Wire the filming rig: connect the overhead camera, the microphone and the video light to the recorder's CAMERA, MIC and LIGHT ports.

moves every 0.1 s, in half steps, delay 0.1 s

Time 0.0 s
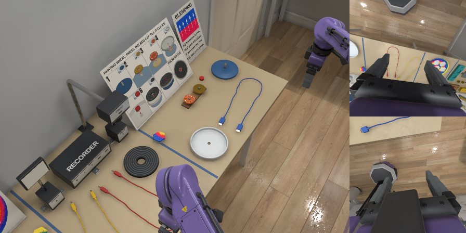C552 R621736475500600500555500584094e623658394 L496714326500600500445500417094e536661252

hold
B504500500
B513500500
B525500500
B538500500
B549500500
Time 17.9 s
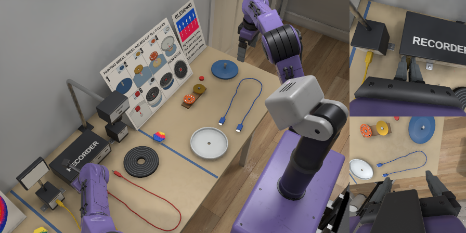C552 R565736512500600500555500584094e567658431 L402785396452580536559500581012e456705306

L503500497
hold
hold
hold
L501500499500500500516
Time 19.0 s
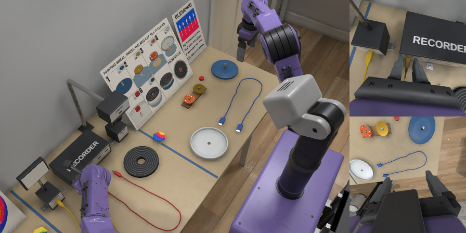C552 R565736512500600500555500584094e567658431 L403785395450579537559500581028e455704305

L570468468504496504500
L594472466507494510500
L609480469509492514500
L611490475510492515500
L597496483509494511500
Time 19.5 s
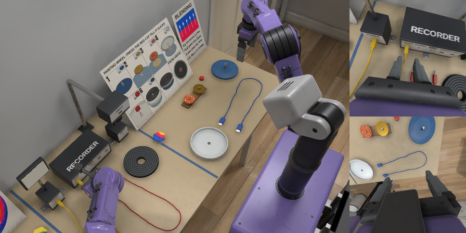C552 R565736512500600500555500584094e567658431 L417780390446575538557500582031e456698296

L576500488506496508500
L549502492
L530502495
hold
hold
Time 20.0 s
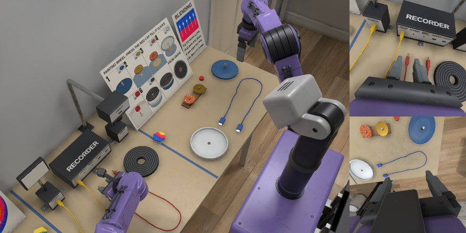C552 R565736512500600500555500584094e567658431 L429780388441571539555500583031e456697295

L503500500
hold
hold
L490516507
L482534513
L475554517
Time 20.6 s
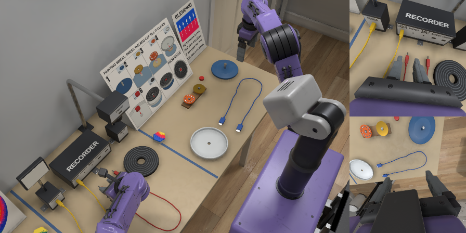C552 R565736512500600500555500584094e567658431 L429781388441571539555500583031e456697296

L473562519501500501500
L480560514
L487548510
L494532506
hold
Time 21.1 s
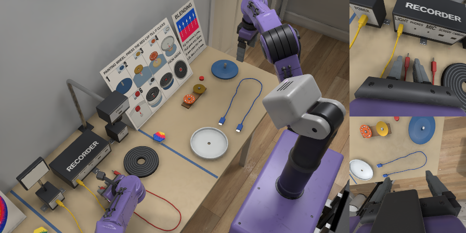C552 R565736512500600500555500584094e567658431 L425791391441571539555500583031e455704301

hold
L500502500501500499469
hold
hold
hold
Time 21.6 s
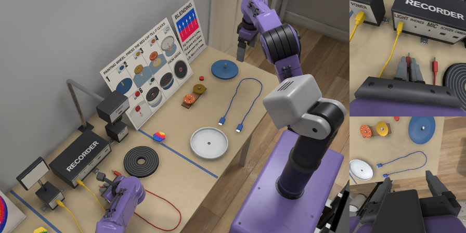C552 R565736512500600500555500584094e567658431 L425793391441571539555499583012e455705301

hold
hold
L499474507
L497454520499502501500
L491448552499506501500
L485460581499510501500
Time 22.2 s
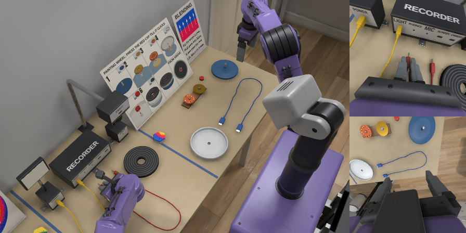C552 R565736512500600500555500584094e567658431 L425789393441571540555500583012e455704301

L480478589
L478490577500506500500
L482496550
L488498527
hold
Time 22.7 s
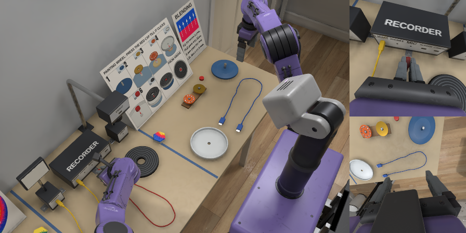C552 R565736512500600500555500584094e567658431 L421786406443571541559500581012e457704311

hold
L499500501
hold
hold
hold
L494500503
